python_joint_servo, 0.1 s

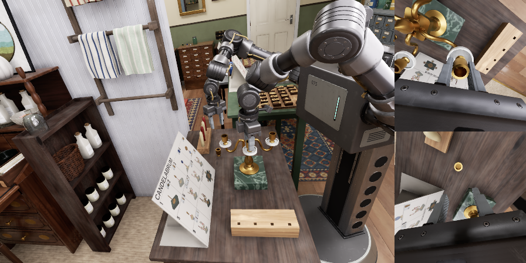R joints 124 29 -126 104 -65 25 50, 524 -253 224, -2 1 -100, -93 -36 2, 49. L joints 139 2 -132 108 -37 36 -166, 469 54 279, -1 -3 -100, 2 100 -3, 28. Torso joints 659. Base. Camera 718 703 780, -8 -86 -51, -97 18 -15
right.servo_j([2.160, 0.504, -2.205, 1.815, -1.135, 0.440, 0.872])
right.gripper.move(0.049)
left.servo_j([2.426, 0.031, -2.296, 1.878, -0.642, 0.636, -2.896])
left.gripper.move(0.028)
torso.move(0.659)
base.move(0.000, 0.000, 0.000)

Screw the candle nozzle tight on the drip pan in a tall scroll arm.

left.servo_j([2.425, 0.030, -2.296, 1.875, -0.641, 0.639, -2.900])
left.gripper.move(0.038)
